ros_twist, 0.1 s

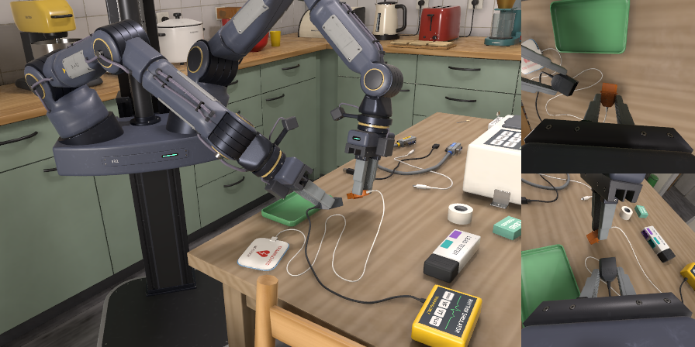R 538 351 65, 8 75 -66, 91 21 35, 32. L 502 452 63, 14 -20 -97, -53 81 -25, 26. Camera 1335 79 474, -91 17 -38, 20 98 -5

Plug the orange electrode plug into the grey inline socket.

right_twist: {linear: {x: 0.000, y: 0.000, z: 0.000}, angular: {x: 0.00, y: 0.00, z: 0.00}}
right_gripper: {position: 0.000}
left_twist: {linear: {x: 0.009, y: -0.011, z: 0.011}, angular: {x: -0.66, y: -0.23, z: 0.84}}
left_gripper: {position: 0.000}
